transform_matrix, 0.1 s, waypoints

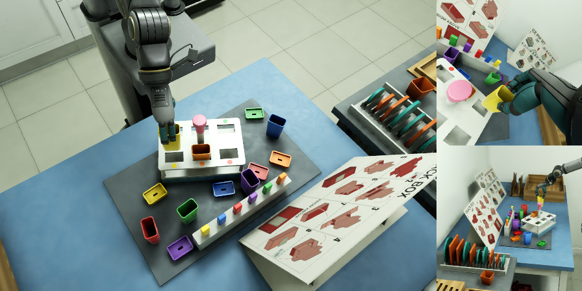R 460 -132 214, 0 0 -100, 88 -48 0, 25, tips 12 21 105, 18 58 105, 3 58 105. Base. Camera 817 -258 785, -40 29 -87, 56 83 2
matrix: 0.476 0.880 -0.001 0.460 0.880 -0.476 0.000 -0.132 0.000 -0.001 -1.000 0.214; gripper: 0.025; thumb: 0.012 0.021 0.105; index: 0.018 0.058 0.105; middle: 0.003 0.058 0.105
base: 0.000 0.000 0.000

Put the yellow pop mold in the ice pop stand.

matrix: 0.490 0.872 0.001 0.459 0.872 -0.490 0.001 -0.134 0.002 0.000 -1.000 0.176; gripper: 0.010; thumb: 0.013 0.033 0.102; index: 0.017 0.052 0.103; middle: 0.003 0.055 0.104
